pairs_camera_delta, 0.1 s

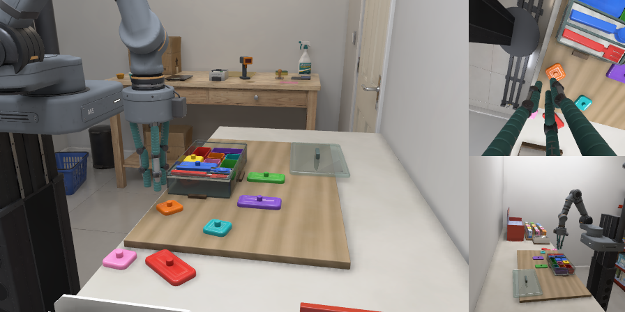R -167 54 825, 0 94 33, 63 -26 73, 22. Base. Camera 409, 0 -95 -33

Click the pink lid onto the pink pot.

position x=-12 y=+26 z=-46 rotation rx=-0.5 ry=+0.0 rz=+0.0 | base forward=+0 left=+0 turn_left=+0.0
